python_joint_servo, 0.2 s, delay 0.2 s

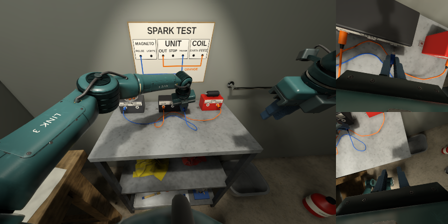R joints 130 68 -102 123 -78 90 -130, 400 -269 216, 34 4 -94, 9 -100 0, 27. L joints 98 -1 -108 50 -86 63 -116, 644 -32 54, 37 -10 -92, 16 -97 17, 11. Torso joints 333. Camera 116 8 416, 80 7 -60, 9 -100 0
right.servo_j([2.277, 1.187, -1.773, 2.148, -1.369, 1.577, -2.277])
right.gripper.move(0.027)
left.servo_j([1.709, -0.025, -1.885, 0.878, -1.500, 1.097, -2.016])
left.gripper.move(0.011)
torso.move(0.333)

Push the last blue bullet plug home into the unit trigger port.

left.servo_j([1.697, -0.034, -1.877, 0.824, -1.490, 1.101, -2.062])
left.gripper.move(0.000)
